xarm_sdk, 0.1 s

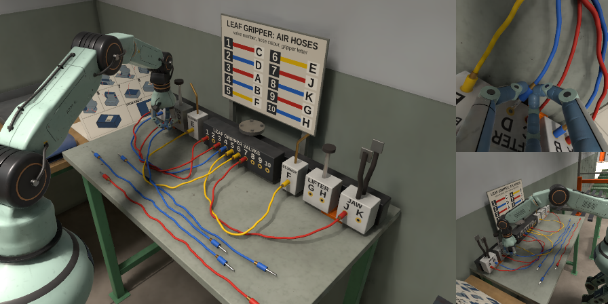R 576 293 57, 0 -1 -100, -13 99 -1, 6, tips 0 -16 146, 7 6 144, -5 7 143. Base. Camera -135 -771 752, 59 60 -54, 71 -70 0
arm.set_servo_cartesian([576.3, 293.1, 57.0, -179.6, -0.1, -172.5])
arm.set_gripper_position(37)
arm.move_thumb(0.0, -16.0, 145.9)
arm.move_index(6.7, 6.0, 143.7)
arm.move_middle(-5.0, 6.5, 142.5)
base.move(0.0, 0.0, 0.0)

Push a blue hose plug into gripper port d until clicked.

arm.set_servo_cartesian([576.4, 293.1, 57.0, -179.7, 0.1, -172.4])
arm.set_gripper_position(0)
arm.move_thumb(0.0, -2.0, 138.9)
arm.move_index(-5.3, -3.1, 134.7)
arm.move_middle(4.1, -2.5, 135.5)
base.move(0.1, 0.0, 0.0)
